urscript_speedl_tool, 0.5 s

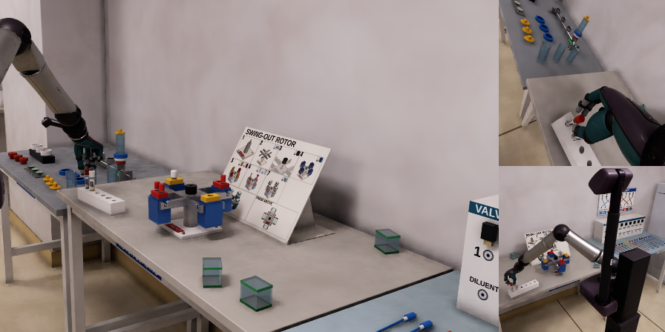R -540 481 1901, 0 100 0, 29 0 96, 22, tips 15 28 125, 24 65 125, 6 65 125, -10 40 66, -21 39 60. Base. Camera 589, 1 23 97, 100 -3 0

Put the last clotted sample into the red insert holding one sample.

speedl(in_tool([0.000, 0.000, 0.006, 0.00, 0.00, 0.00]), a=5)
rq_move(224)
set_thumb([0.001, -0.006, 0.000])
set_index([-0.001, -0.002, 0.002])
set_middle([0.000, 0.004, 0.002])
set_ring([0.000, -0.002, 0.000])
set_little([0.000, 0.000, 0.000])
set_base([0.000, 0.000, 0.000])
